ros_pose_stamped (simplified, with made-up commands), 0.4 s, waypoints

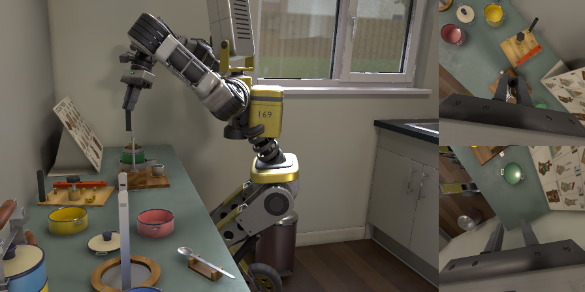R 459 -220 343, 0 0 -100, 99 13 0, 36. L 377 166 284, 22 33 -92, 83 -55 0, 17. Base. Camera -85 1312 465, 13 -96 -25, -99 -14 3
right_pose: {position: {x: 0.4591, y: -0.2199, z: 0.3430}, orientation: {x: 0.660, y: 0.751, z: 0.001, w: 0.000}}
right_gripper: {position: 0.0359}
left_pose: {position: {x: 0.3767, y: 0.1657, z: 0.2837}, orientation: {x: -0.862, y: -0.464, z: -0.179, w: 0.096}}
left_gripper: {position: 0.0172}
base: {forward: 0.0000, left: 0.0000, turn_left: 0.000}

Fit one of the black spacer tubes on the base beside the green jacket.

right_pose: {position: {x: 0.4593, y: -0.2200, z: 0.3428}, orientation: {x: 0.661, y: 0.751, z: 0.001, w: 0.000}}
left_pose: {position: {x: 0.3660, y: 0.1571, z: 0.2742}, orientation: {x: -0.866, y: -0.460, z: -0.174, w: 0.093}}
left_gripper: {position: 0.0112}
